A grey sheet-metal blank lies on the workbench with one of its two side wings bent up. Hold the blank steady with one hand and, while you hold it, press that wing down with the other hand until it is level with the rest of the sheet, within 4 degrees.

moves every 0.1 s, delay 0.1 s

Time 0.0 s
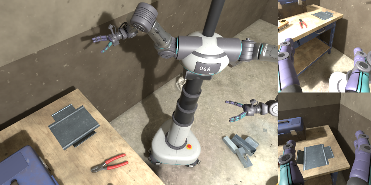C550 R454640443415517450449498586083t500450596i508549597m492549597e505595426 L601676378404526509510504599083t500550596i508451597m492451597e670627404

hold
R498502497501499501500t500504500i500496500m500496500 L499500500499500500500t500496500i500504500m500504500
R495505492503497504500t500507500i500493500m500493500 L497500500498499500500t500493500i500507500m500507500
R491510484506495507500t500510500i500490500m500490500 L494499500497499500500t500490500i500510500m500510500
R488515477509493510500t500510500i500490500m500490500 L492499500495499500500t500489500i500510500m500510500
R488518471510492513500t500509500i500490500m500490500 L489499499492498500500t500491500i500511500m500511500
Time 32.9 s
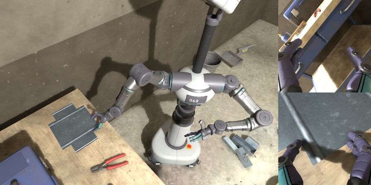C550 R442731393424564491482492598067t500460596i508538597m492538597e503660416 L567733375405513470489574566065t500539596i508463597m492463597e662718397

hold
hold
R502499500t500507501
R505495500
R512488500m500499500
R519482501t500499500m500501500
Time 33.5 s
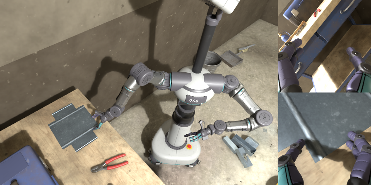C550 R443730393424565492482492598060t500466597i508538597m492537597e504659416 L567733375405513470489574566065t500539596i508463597m492463597e662718396

R525475503t500496499m500501500
R529470505
R532468506t500497499
R532470507
R525476505t500499500e534489513
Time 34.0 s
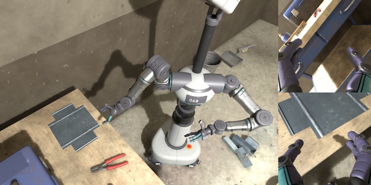C550 R458715395424564492482491598064t500462596i508538597m492538597e522650419 L567733375405513470489574566065t500539596i508463597m492463597e662718396

R517483503e522493511
R509491502
hold
hold
hold
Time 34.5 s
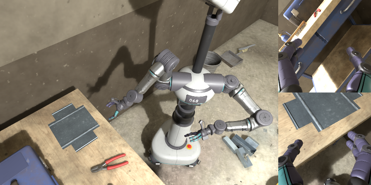C550 R464709397424564492482491598065t500461596i508538597m492538597e533646424 L567733375405513470489574566065t500539596i508463597m492463597e662718397

hold
hold
R499500500
hold
hold
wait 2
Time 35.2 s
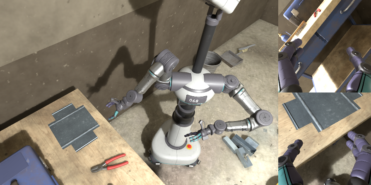C550 R464709397424565492482491598065t500461596i508538597m492538597e533646424 L567733375405513470489574566065t500539596i508463597m492463597e662718397

hold
hold
hold
hold
hold
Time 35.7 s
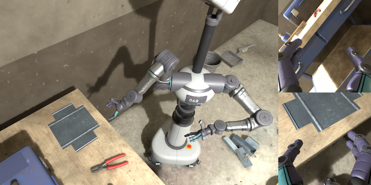C550 R464709397424565492482491598065t500461596i508538597m492538597e533646424 L567733375405513470489574566065t500539596i508463597m492463597e662718397

done
